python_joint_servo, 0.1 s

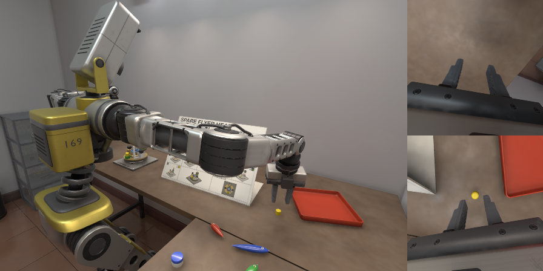R joints 94 95 -102 89 -85 74 -36, 356 -553 62, 14 8 -99, 48 -88 0, 33. L joints 98 86 -91 91 -90 97 -161, 380 514 147, 0 1 -100, -24 97 1, 46. Torso joints 362. Base. Camera -273 -723 453, 75 60 -28, 63 -78 1
right.servo_j([1.632, 1.654, -1.780, 1.553, -1.479, 1.289, -0.621])
right.gripper.move(0.033)
left.servo_j([1.707, 1.493, -1.588, 1.580, -1.565, 1.688, -2.812])
left.gripper.move(0.046)
torso.move(0.362)
base.move(0.000, 0.000, 0.000)

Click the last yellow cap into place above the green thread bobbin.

right.servo_j([1.620, 1.652, -1.789, 1.554, -1.482, 1.266, -0.618])
